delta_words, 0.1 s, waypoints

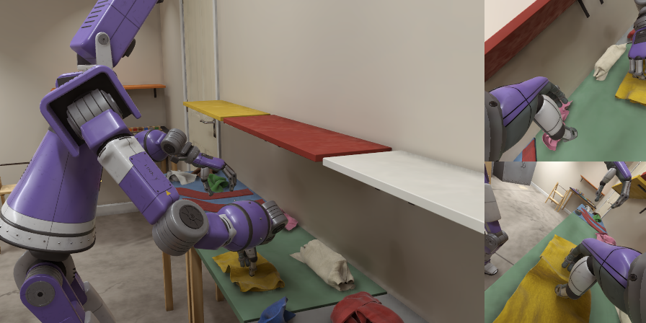R 5 587 1251, -4 100 8, -37 -9 93, 39, tips 15 21 124, 21 74 126, 4 75 125, -13 75 122. L -80 433 1521, 25 97 8, -97 24 3, 55, tips 15 -12 124, 21 -82 125, 4 -82 125, -13 -82 121. Base. Camera 605, 0 22 98, 100 2 0

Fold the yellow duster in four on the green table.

R left 1 down 3 away 2 tipaway 0 open 8t500492500i500500500m500499500r500500500 L right 1 open 1t500500500i500500500m500500500 B500500500
